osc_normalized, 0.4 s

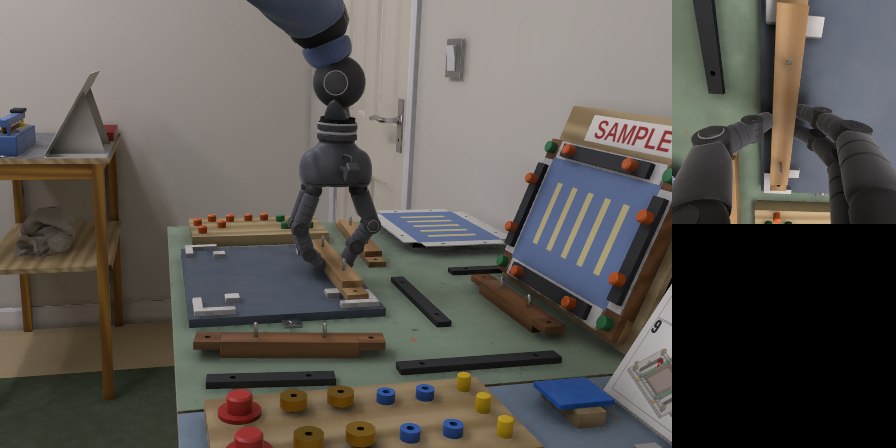R 806 187 40, -1 0 -100, -97 -22 1, 24, tips 0 -25 176, 15 22 178, -15 22 178. Base. Camera 779 -876 339, 3 97 -23, 100 -2 3

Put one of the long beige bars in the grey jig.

[-0.015, 0.012, -0.015, 0.000, 0.000, 0.000, 0.87, 0.000, 0.000, 0.000, 0.000, 0.000, 0.000, 0.000, 0.000, 0.000, 0.000, 0.000, 0.000]
